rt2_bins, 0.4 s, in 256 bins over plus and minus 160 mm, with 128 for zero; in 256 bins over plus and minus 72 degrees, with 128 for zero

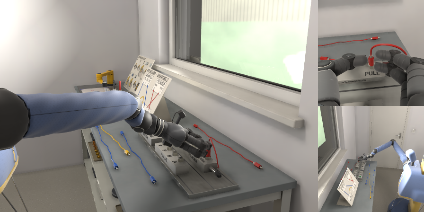R 926 -307 105, 89 8 -45, 3 -99 -10, 14, tips 0 -19 159, 15 18 160, -15 17 160. Base. Camera 573 -1284 538, 18 95 -27, 98 -19 -1

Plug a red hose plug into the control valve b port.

0 117 166 145 131 149 129 230 128 128 128 128 127 128 128 128 128 128 128 128
